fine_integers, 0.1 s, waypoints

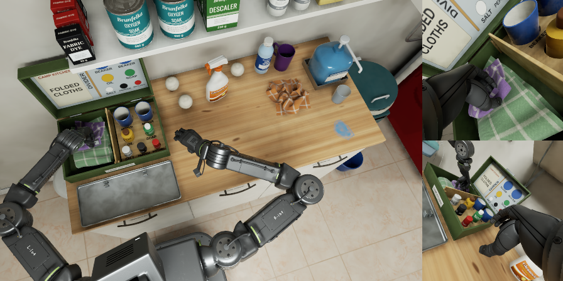R 469 -178 1073, 30 19 -94, 79 50 35, 53, tips 12 6 104, 18 72 106, 4 72 105, -10 72 102, -23 72 92. L 633 181 953, -14 1 -99, -99 7 14, 21, tips 13 -22 104, 17 -56 105, 3 -56 106, -11 -57 102, -23 -59 91. Base. Camera 78 -159 2077, 35 -11 -93, -29 -96 1
46941,-17756,107342,14077,25728,4690,5327,1233,621,10432,1805,7189,10578,372,7229,10525,-1049,7247,10216,-2253,7243,9240,63318,18128,95284,20707,-22322,-1566,2141,1263,-2216,10393,1723,-5627,10524,279,-5607,10562,-1090,-5704,10220,-2291,-5917,9126,0,0,0

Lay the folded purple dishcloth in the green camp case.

46925,-17787,107343,14100,25761,4601,5325,1239,628,10434,1802,7208,10577,376,7247,10527,-1044,7169,10250,-2318,7546,9122,63295,18098,95361,20711,-22324,-1571,1408,1263,-2516,10493,1723,-5127,10524,379,-5007,10562,-1090,-5204,10220,-2292,-5417,9126,21,2,-5
